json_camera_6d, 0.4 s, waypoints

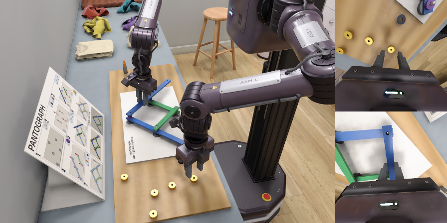R -104 -43 1143, -6 73 68, -83 -42 38, 18. L 84 184 869, 3 77 63, 80 -40 45, 37. Base. Camera 1541, -3 -77 -63
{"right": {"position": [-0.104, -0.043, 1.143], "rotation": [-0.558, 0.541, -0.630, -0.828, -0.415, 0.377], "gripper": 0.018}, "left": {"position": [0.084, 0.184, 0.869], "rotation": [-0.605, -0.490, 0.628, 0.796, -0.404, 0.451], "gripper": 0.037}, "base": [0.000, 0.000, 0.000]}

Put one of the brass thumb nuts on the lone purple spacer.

{"right": {"position": [-0.106, -0.036, 1.146], "rotation": [-0.562, 0.537, -0.629, -0.826, -0.401, 0.395], "gripper": 0.000}, "left": {"position": [0.083, 0.184, 0.870], "rotation": [-0.605, -0.489, 0.628, 0.796, -0.403, 0.452], "gripper": 0.037}, "base": [0.000, 0.000, 0.000]}
